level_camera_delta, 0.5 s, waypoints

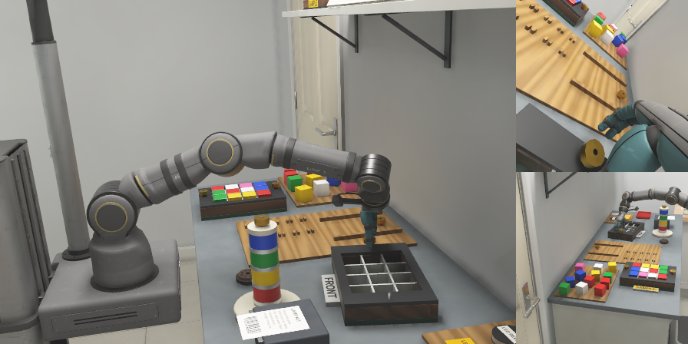R 225 510 1142, 0 100 0, 22 1 97, 63, tips 13 1 105, 18 77 105, 3 77 105. Base. Camera 1493, -2 28 96, 100 7 0

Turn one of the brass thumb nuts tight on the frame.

R502496509515500497500t500500500i500500500m500500500 B500500500
